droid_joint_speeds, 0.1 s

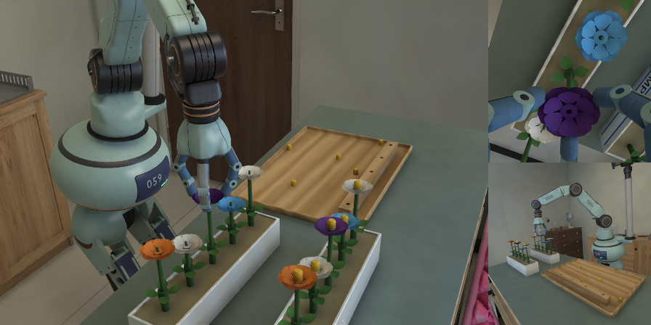R joints 36 30 76 5 68 -36, 460 -325 218, -1 1 -100, 100 -3 -1, 49, tips 0 -33 147, 28 16 147, -29 16 146. Torso joints 274. Base. Camera 918 -985 699, -44 77 -46, 87 48 -3

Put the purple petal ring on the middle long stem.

[0.00, 0.03, 0.04, 0.00, -0.07, 0.00, 0.76, 0.000, 0.000, 0.000, 0.000, 0.000, 0.000, 0.000, 0.000, 0.000, 0.000, 0.000, 0.000, 0.00]
